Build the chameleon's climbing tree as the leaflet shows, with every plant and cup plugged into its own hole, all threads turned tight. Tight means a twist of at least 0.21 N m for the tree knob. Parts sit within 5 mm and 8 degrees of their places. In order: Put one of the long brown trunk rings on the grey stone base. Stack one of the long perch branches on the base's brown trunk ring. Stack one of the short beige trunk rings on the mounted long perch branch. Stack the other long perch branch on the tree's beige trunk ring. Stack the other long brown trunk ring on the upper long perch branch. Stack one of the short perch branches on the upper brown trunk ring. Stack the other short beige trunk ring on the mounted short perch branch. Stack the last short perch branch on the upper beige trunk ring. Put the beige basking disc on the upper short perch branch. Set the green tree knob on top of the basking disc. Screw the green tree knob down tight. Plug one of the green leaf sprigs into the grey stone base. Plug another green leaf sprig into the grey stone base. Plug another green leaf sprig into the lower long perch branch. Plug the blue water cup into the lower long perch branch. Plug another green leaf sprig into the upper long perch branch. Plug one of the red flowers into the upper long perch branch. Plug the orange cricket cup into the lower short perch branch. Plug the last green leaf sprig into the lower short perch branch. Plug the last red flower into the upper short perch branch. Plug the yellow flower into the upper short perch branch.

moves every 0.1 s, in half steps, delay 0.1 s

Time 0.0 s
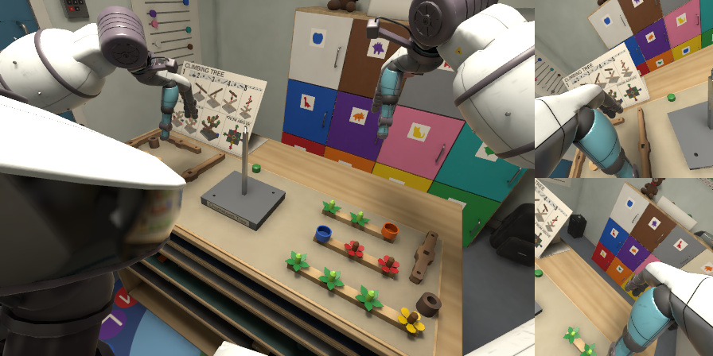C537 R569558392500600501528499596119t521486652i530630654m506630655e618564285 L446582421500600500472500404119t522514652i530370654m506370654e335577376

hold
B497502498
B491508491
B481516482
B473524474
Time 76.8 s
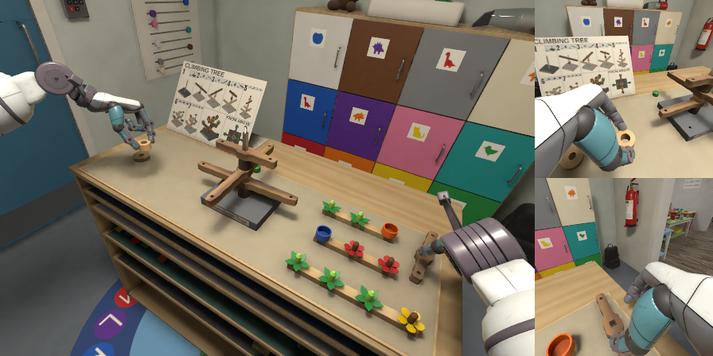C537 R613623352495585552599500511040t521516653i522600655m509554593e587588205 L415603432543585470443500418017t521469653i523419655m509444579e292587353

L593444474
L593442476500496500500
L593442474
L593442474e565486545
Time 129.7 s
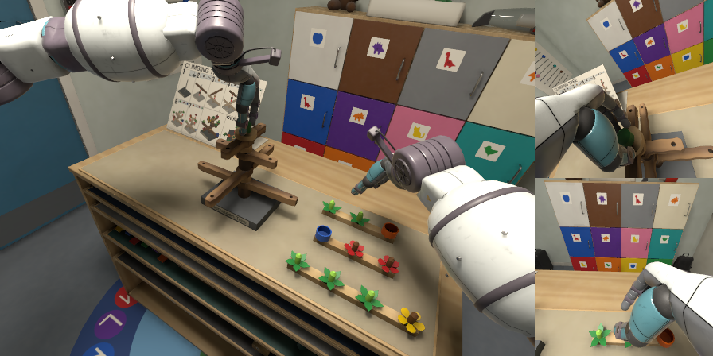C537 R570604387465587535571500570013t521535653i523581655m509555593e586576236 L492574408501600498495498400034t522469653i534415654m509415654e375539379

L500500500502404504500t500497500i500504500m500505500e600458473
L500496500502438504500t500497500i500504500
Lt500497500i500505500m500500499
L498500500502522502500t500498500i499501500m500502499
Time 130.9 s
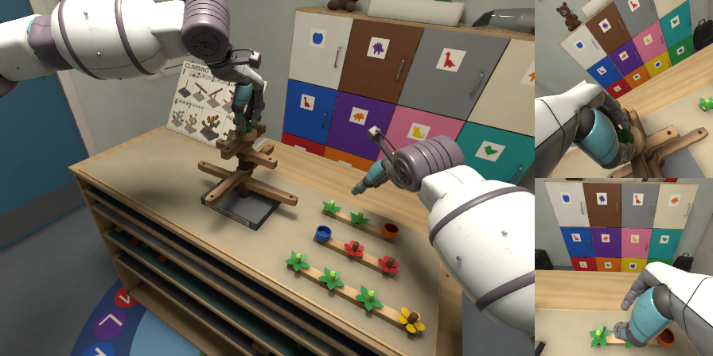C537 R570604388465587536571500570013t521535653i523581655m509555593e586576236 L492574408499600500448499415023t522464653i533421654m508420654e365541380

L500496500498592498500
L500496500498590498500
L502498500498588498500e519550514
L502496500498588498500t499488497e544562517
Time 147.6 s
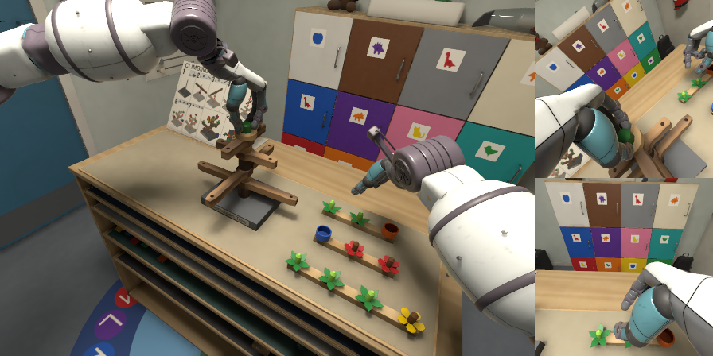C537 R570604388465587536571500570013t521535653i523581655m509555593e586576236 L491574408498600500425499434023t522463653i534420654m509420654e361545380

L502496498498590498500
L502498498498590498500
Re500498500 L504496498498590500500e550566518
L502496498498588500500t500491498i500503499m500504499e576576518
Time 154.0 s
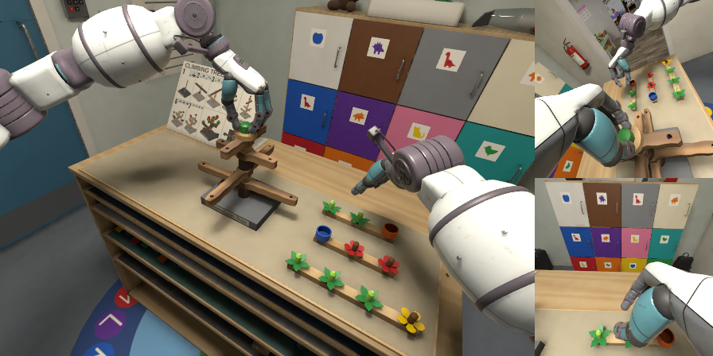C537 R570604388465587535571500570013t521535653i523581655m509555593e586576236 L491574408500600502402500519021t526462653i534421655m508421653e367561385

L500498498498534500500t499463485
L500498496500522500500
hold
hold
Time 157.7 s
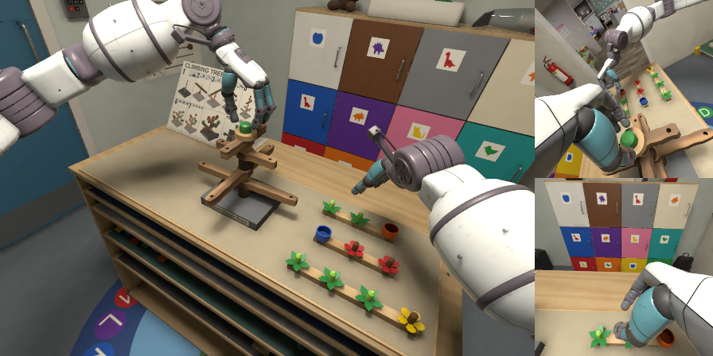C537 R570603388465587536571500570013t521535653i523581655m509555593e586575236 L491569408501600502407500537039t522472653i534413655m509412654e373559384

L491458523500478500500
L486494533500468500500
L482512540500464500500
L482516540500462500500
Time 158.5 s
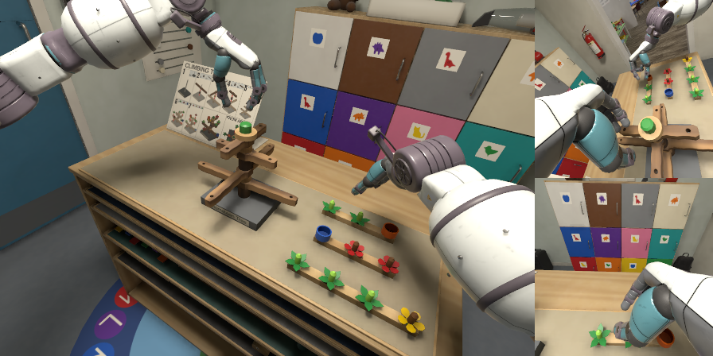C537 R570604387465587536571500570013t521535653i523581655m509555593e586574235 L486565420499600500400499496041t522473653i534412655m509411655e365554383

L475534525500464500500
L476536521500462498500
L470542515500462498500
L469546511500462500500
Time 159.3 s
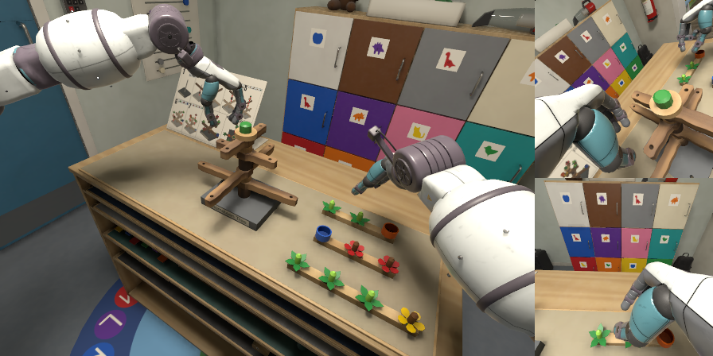C537 R570604387465587536571500570013t521535653i523581655m509555593e586575235 L474582428500600500417500445041t522473653i534412655m509411655e347557381

L458568493500462500500
L459570491500464500500
L461570490500464500500
L463564492500466500500
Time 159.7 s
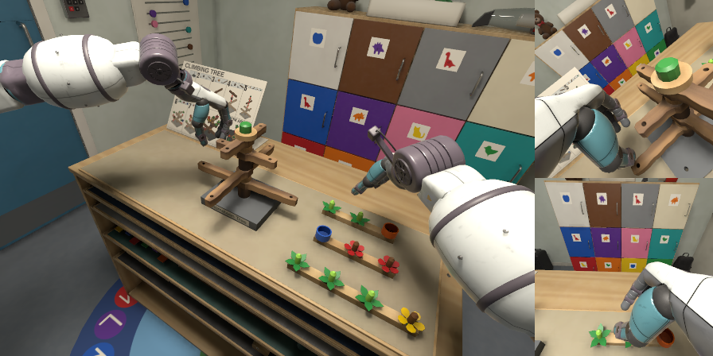C537 R570604387465587536571500570013t521535653i523581655m509555593e586575235 L465597427500600500435500424041t522473653i534412655m509411655e338562379

L471552493500474502500e479508494
L480534496500482502500
L490514497
hold
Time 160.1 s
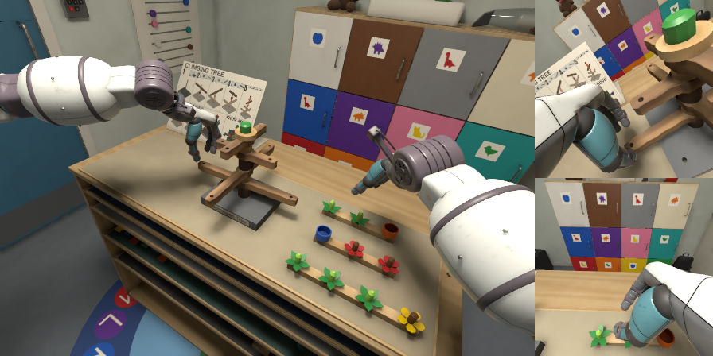C537 R570604388465587536571500570013t521535653i523581655m509555593e586574235 L459607425501600500451500413041t522473653i534412655m509411655e333564378

hold
hold
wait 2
L502498500
hold
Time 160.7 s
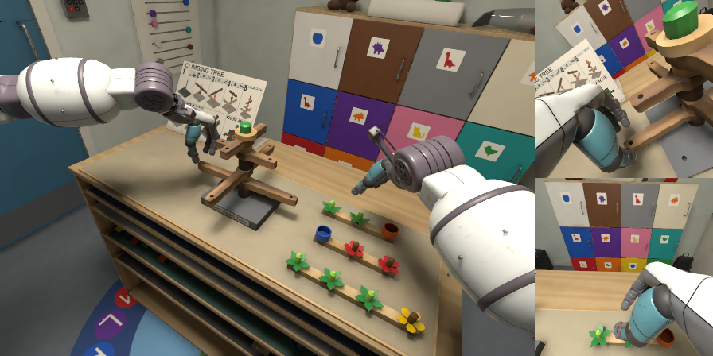C537 R570604387465587536571500570013t521535653i523581655m509555593e586574235 L459608425500600500452500412041t522473653i534412655m509411655e333565377

hold
hold
L498514500
L498528500
L498538502
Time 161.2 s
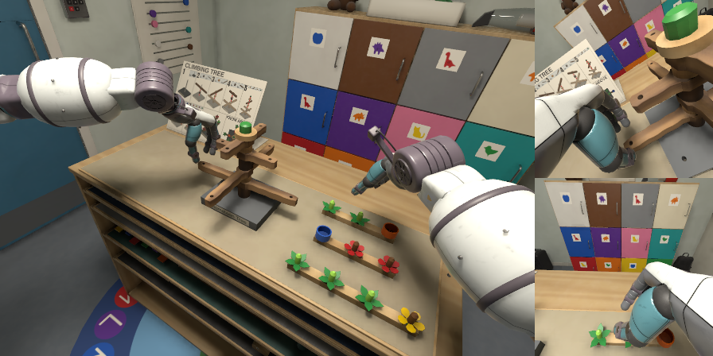C537 R570604387465587536571500570013t521535653i523581655m509555593e586574235 L459609425500600500452500412041t522473653i534412655m509411655e333565378

L500536502
L500534500
L498528500
L498518500
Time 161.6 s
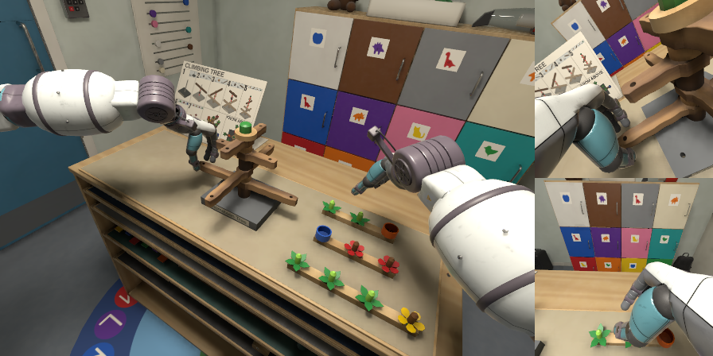C537 R570604387465587536571500570013t521535653i523581655m509555593e586574235 L459616425500600500452500412041t522473653i534412655m509411655e333568378

hold
hold
Lt500498500i500503500m500503500
Lt500494500i500506500m500506500
hold
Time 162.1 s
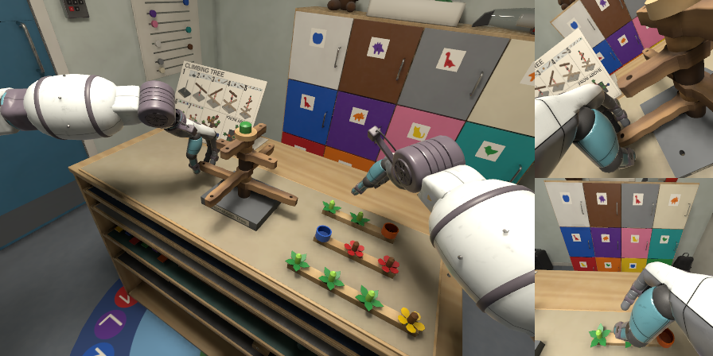C537 R570604387465587536571500570013t521535653i523581655m509555593e586574235 L458618425500600500452500412040t522472653i534413655m509412655e332569378

Lt500495500i500506500m500506500
Lt500496500i500506500m500506500
Lt500496500i500506500m500506500
Lt499496500i500500499m500501500
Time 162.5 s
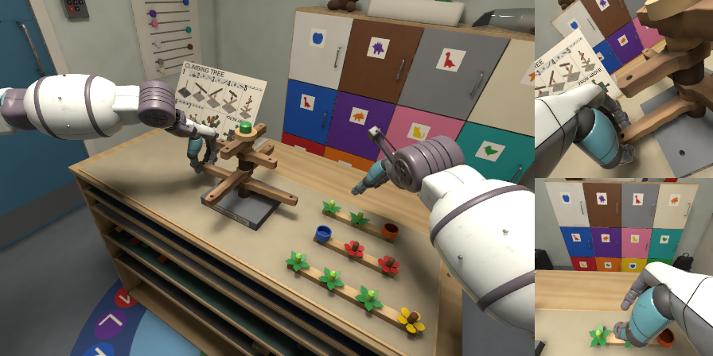C537 R570604387465587536571500570013t521535653i523581655m509555593e586574235 L458618425500600500452500412027t522466653i534419655m509419655e332569378

Lt499495500i500499499m500500499
Lt500495500
Lt500499500i500501500m500503499
Lt500496498i499504499m500505498
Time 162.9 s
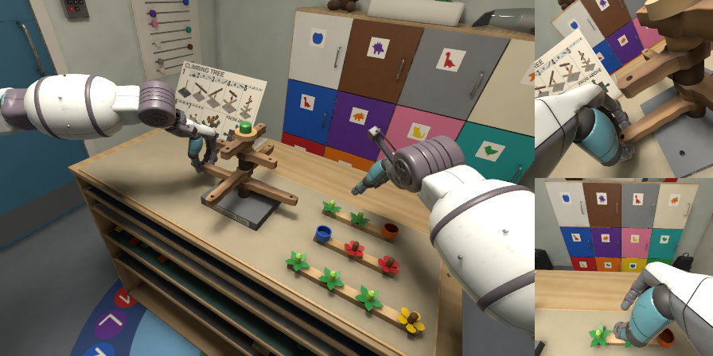C537 R570604387465587536571500570013t521535653i523581655m509555593e586574235 L458618425500600500452500412022t521461654i534419655m509420655e332569378

Lt501492498i499507499m500508498
Lt501489496i499507498
Lt501489497
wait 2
L502498502500502500500
L503498506500504500500
L505498509500506500500
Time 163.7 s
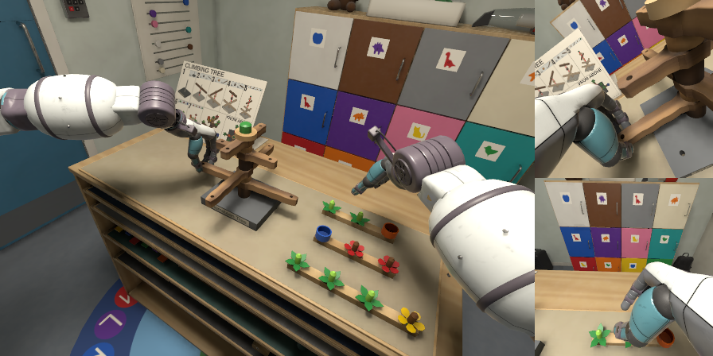C537 R570604387465587536571500570013t521535653i523581655m509555593e586574235 L459619426500600500451500413019t522461653i534421654m509422655e332569378

L505498509500506500500
L505498509500506500500
L503498508500506500500
hold
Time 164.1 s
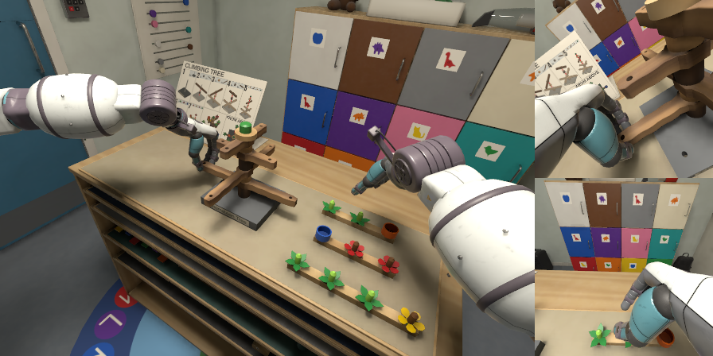C537 R570604387465587536571500570013t521535653i523581655m509555593e586574235 L459618427500600500448500415020t522462653i534422654m509423655e333570378

hold
hold
L503500506500504498500e502492500
L505500509e500494500
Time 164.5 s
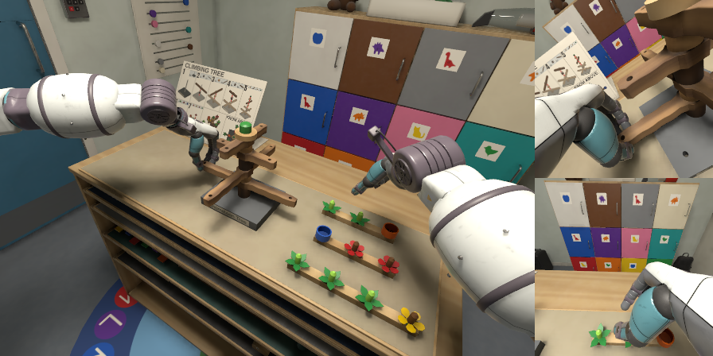C537 R570604387465587536571500570013t521535653i523581655m509555593e586574235 L460618427500600499446499416020t522463653i533422654m509423654e333570378

L505498507500504500500i500503500
hold
hold
Lm500503498
Lm500503499
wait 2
L502500504
L504500504
L504500504500502500500
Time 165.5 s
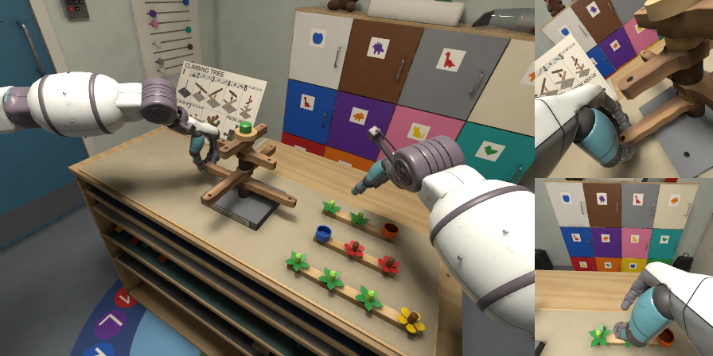C537 R570604387465587536571500570013t521535653i523581655m509555593e586575236 L460618428500600499444499417020t522464653i534423654m509424654e333569378

Lt500490497i500502499m500502499
Lt500496499i500501500m500501500
Lt501500500i500499500m500499500
Lt501500500
Lt500499500i500498500m500498500
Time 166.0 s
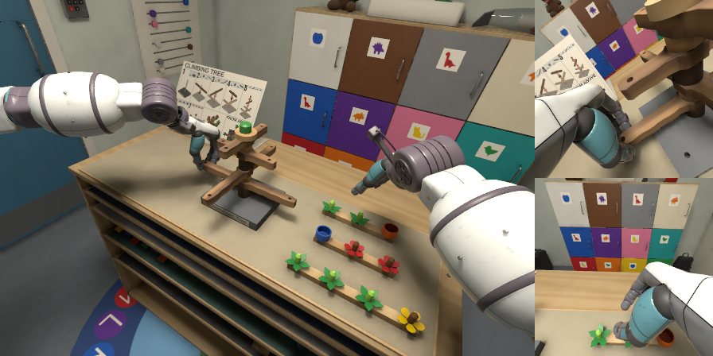C537 R570604387465587536571500570013t521535653i523581655m509555593e586575235 L460618428500600499443499418022t522466654i534423654m509424654e333569378

Lt500499499i500498500m500498500
Lt500500499i500496500m500496500
Lt500503499i500493500m500492500
Lt500505499i500491500m500490500
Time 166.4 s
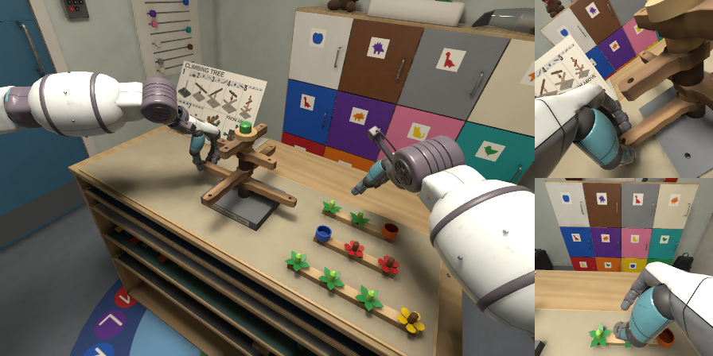C537 R570604387465587536571500570013t521535653i523581655m509555593e586575236 L461618428500600499443500418029t522470654i534420654m509421654e333569378

Lt499504499
Lt499503499
Lt499500500
Lt500498500
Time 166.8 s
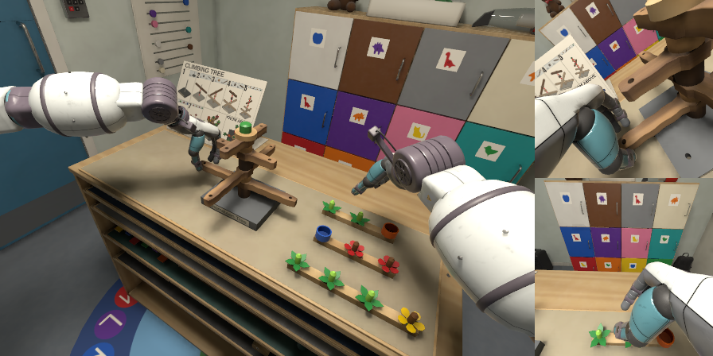C537 R570604387465587536571500570013t521535653i523581655m509555593e586575236 L461618429500600499443500418042t521475653i534412654m509412654e334569378

Lt500498501
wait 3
Lt500498500i500501500m500502500
Lt500494500i500504500m500505500
hold
Lt500500499i500504500m500505500
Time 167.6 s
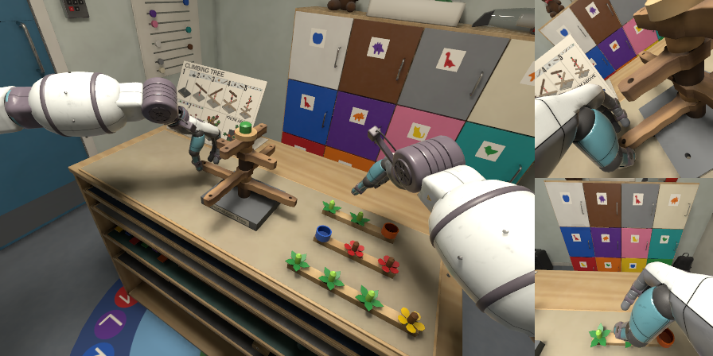C537 R570604387465587536571500570013t521535653i523581655m509555593e586575236 L461618429500600499443499418038t521472654i534413654m509414654e334569378

Lt500501499i500504500m500505500
Li500504500m500505500
Li500504500m500505500
Li500504500m500505500
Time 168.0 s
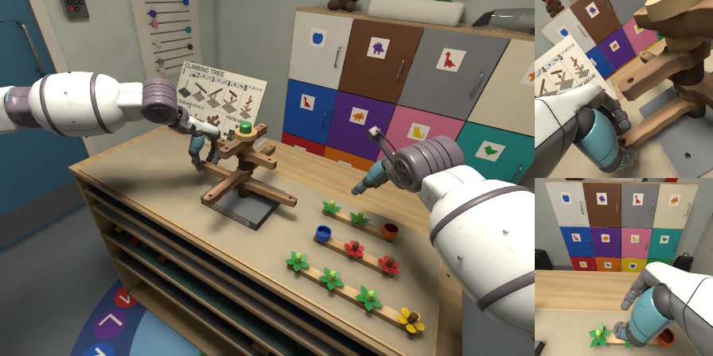C537 R570604387465587536571500570013t521535653i523581655m509555593e586575236 L460618429500600499443499418032t521472653i534418654m509420654e333569378

Li500504500m500505500
Li500504500m500505500
Li500504500m500505500
Li500504500m500505500
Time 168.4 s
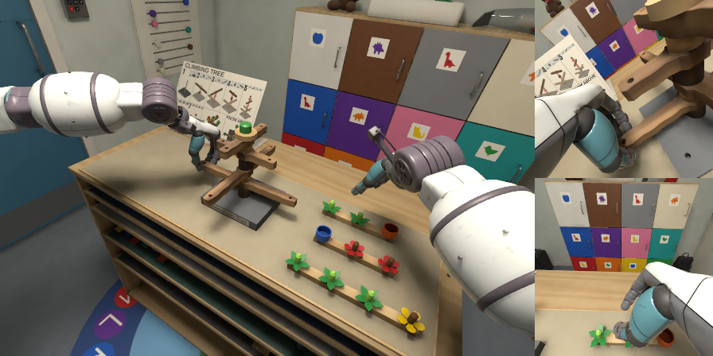C537 R570604387465587536571500570013t521535653i523581655m509555593e586575236 L460618429500600499443500418027t521472653i534423654m509426654e333569378

Li500504500m500505500
Li500505500m500505500
Li500505500m500500499
Li500505500
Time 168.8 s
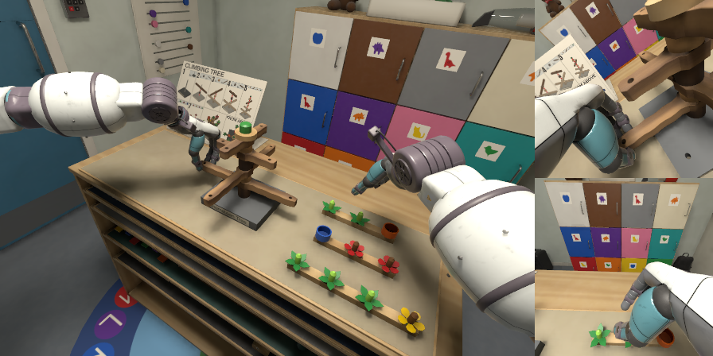C537 R570604387465587536571500570013t521535653i523581655m509555593e586575236 L461618429500600499443500418022t521472653i534428655m510431655e334569378

Lt500496500i500501500m499503499
Lt501491499i499502499m499505499
Lt501487498i498504498m499507498
Lt501486497i498506497m500507497
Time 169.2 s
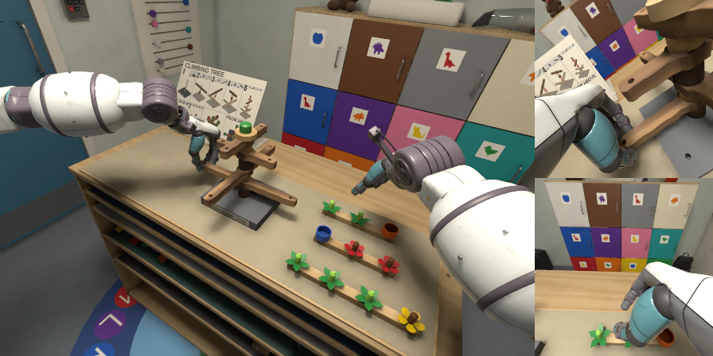C537 R570604387465587536571500570013t521535653i523581655m509555593e586575236 L461618429500600499443500418021t521472653i534429655m509432655e334569378

Lt501485497m500508497
L502500502500502500500i499506498
L504500504500504500500m499508497
hold
hold
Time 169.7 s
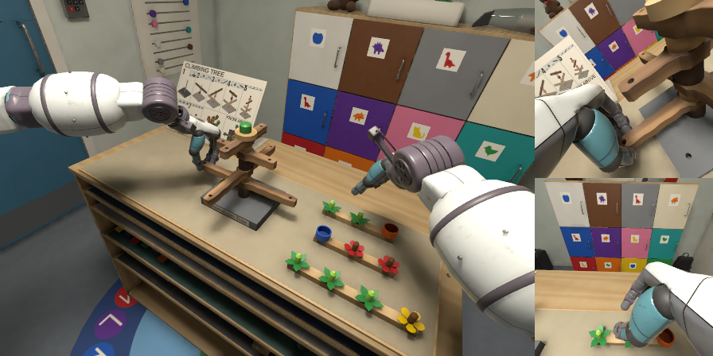C537 R570604387465587536571500570013t521535653i523581655m509555593e586575236 L461618429500600500442500419019t521471653i533430654m510432655e334569378

hold
L502502504500502500500
L503502506500504500500
L505500507500506500500
L505500509
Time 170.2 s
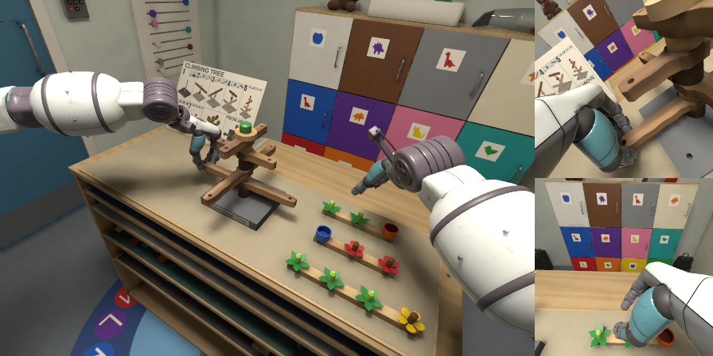C537 R570604387465587536571500570013t521535653i523581655m509555593e586575236 L461618429500600500441500420019t522471653i533430654m510433655e334569378

L505502509500504498500
L505500507500504498500
L503500506500504500500
hold
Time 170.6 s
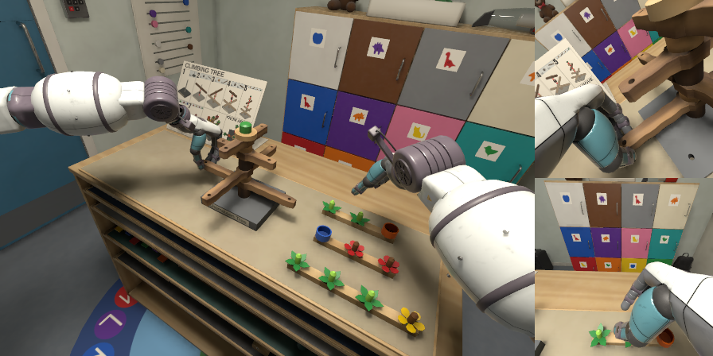C537 R570604387465587536571500570013t521535653i523581655m509555593e586575236 L462618430500600499438500421019t522472653i533431654m509434654e334570378

Lt499484497i500504499
hold
hold
L500502500500500500500
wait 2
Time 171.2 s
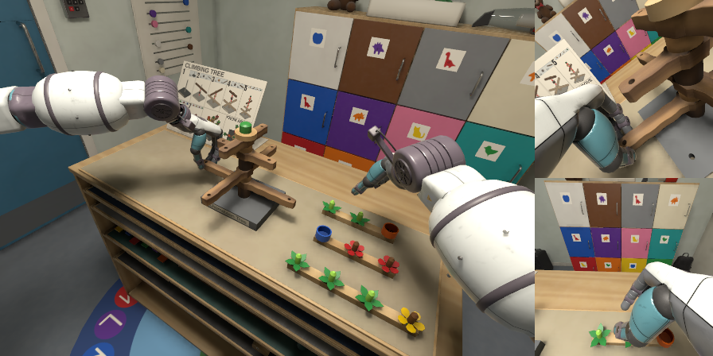C537 R570604387465587536571500570013t521535653i523581655m509555593e586575236 L462618430500600499437499422019t522472653i534431654m509434654e334570379

hold
hold
L500500500
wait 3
Lt499488498i499503499m499505498
Lt499495499i500501499m500502499
Lt500501500i500499500m500499500
hold
Lt500501500i500499500m500499500
Li500499500m500499500
Lt500502500i500497500m500497500
Lt500504500i500492500m500492500
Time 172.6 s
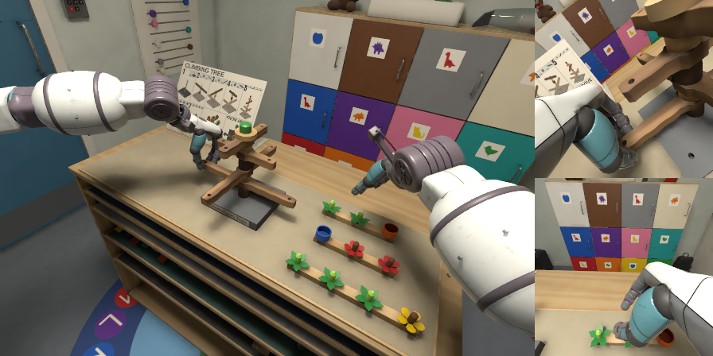C537 R570604387465587536571500570013t521535653i523581655m509555593e586575236 L462618430500600499437499422024t522474654i534429654m510432655e334570379

Lt500507499i500486500m500486500
Lt500507499i500484500m500481500
Lt500508500i500485500m500482500
Lt500508500i500487500m500485500
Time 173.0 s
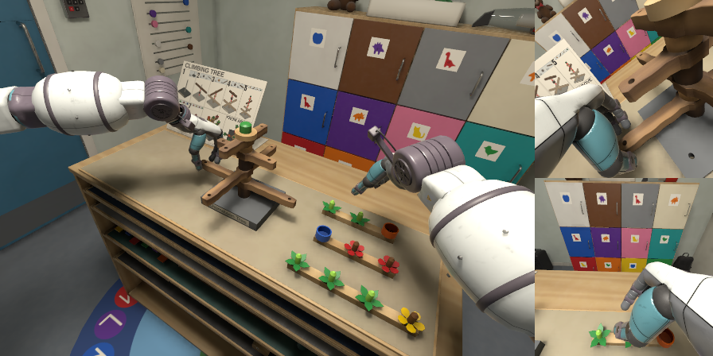C537 R570604387465587536571500570013t521535653i523581655m509555593e586575236 L462618430500600499437499422046t522481653i534414654m510415655e334570379

Lt500509500i500488500m500487500
Lt500510500i500489500m500488500
Li500492500
Lt500504500
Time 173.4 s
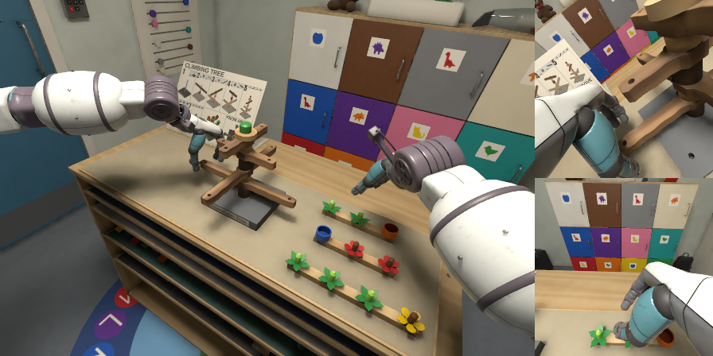C537 R570604387465587536571500570013t521535653i523581655m509555593e586575236 L462618430500600499437499422073t522492653i534399655m510398655e334570379

Lt499500500
Lt500498500
Lt500497500
Lt500497500
Lt500497500
R498502500 L500498500t500497500
R491514505 L502480502t500497500
R483528512 L500458504502500498500t500499500i500499500m499499500
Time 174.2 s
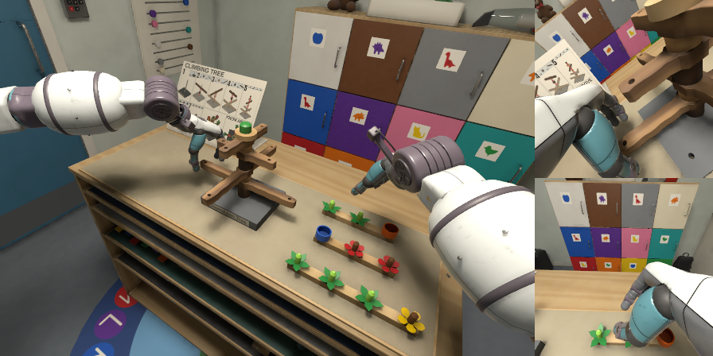C537 R570604387465587536571500570013t521535653i523581655m509555593e586575236 L462618430500600499437499422073t521490653i534396655m510396655e334570379

R472544517 L485440506504504496500
R466550520 L461438506504508496500i500499500
R468544519 L433444509507514493500m500499500e431492470
R476532514 L410454510511520489500e402502455
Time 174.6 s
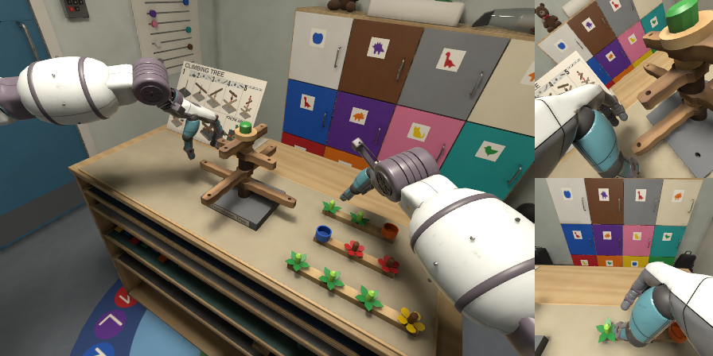C537 R564613391465587535571500570013t521535653i523581655m509555593e586578239 L457606432502600502434503425073t522489653i534396655m509395655e331567377

R487516507 L396462513511524487500e393510446
L394466513511524487500
R500500500 L396464515510522485500
L398466515510522485500
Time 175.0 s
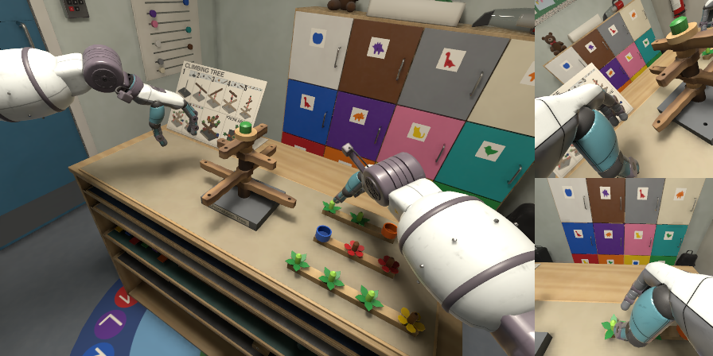C537 R562616392465587536571500570013t521535653i523581655m509555593e585580241 L436598434512599510424516437074t522489653i534395655m509395655e311569367

L396466515510524485500
L396466515508524485500
L396466515506524485500
L396466515506524485500
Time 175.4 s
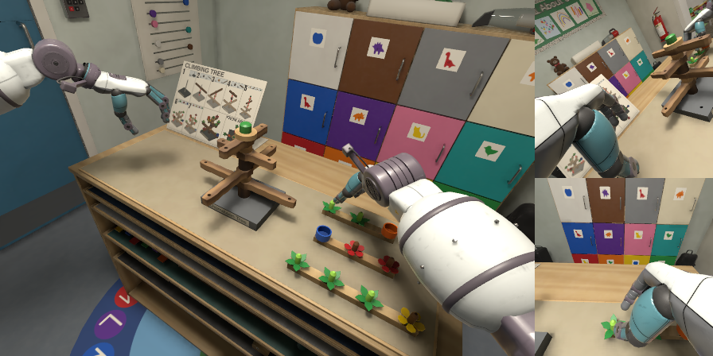C537 R562616392465587536571500570013t521535653i523581655m509555593e585580241 L413589437526595514416530455074t522489653i534395655m509395655e291574351

L400468517506522485500
L406470516506520485500
L426476512503516488500
L449482509501512492500
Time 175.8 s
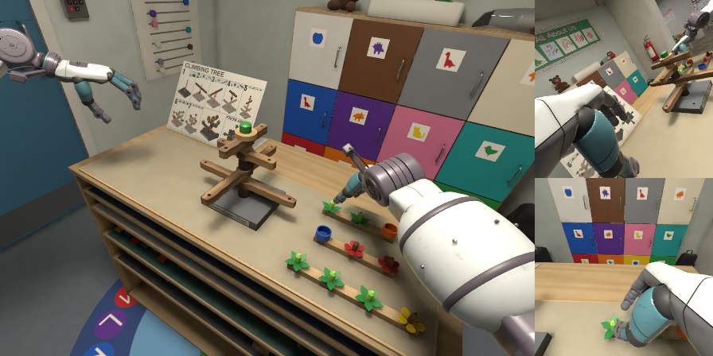C537 R562616392465587536571500570013t521535653i523581655m509555593e585580241 L396583440537592515414540468074t522489653i534395655m509395655e284576345

L475492505
L492498503500502500500
hold
hold
